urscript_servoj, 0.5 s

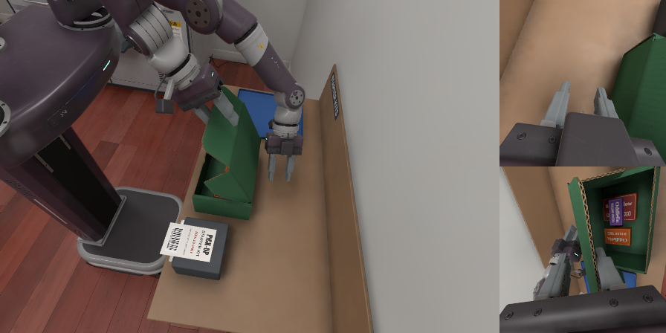R joints -36 12 35 110 67 -22 -126, 448 -7 261, 60 0 -80, -80 -1 -60, 40. L joints -7 80 11 43 -133 -45 74, 611 2 75, 9 -54 -84, -98 -18 1, 40. Torso joints 819. Base. Camera 522 -401 656, 0 58 -81, 98 14 10
servoj([-0.6250, 0.2166, 0.6131, 1.9219, 1.1730, -0.3866, -2.2023]) # right
rq_move(147) # right
servoj([-0.1280, 1.4006, 0.1973, 0.7479, -2.3234, -0.7919, 1.2895]) # left
rq_move(147) # left
set_torso([0.819])
set_base([0.000, 0.000, 0.0000])

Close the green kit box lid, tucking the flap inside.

servoj([-0.6181, 0.2286, 0.6087, 1.9124, 1.1734, -0.3809, -2.2092]) # right
servoj([-0.1272, 1.4268, 0.1790, 0.7246, -2.3363, -0.8054, 1.3078]) # left
set_base([-0.025, 0.000, 0.0000])
